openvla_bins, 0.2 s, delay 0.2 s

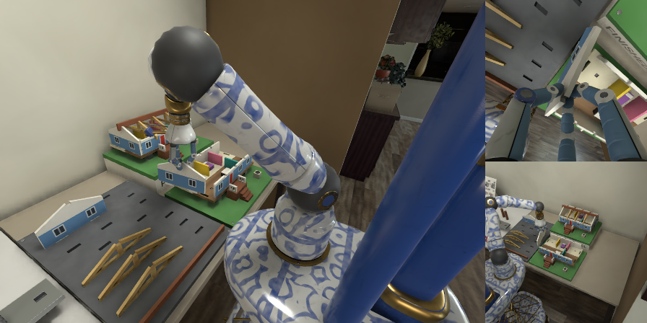R -202 12 724, -9 87 48, 36 -42 83, 3, tips 0 -11 145, 7 6 143, -4 6 146. Base. Camera 558, 7 -86 -51

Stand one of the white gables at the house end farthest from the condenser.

130 129 131 128 130 130 44 128 128 128 128 128 128 128 128 128 128 128 128
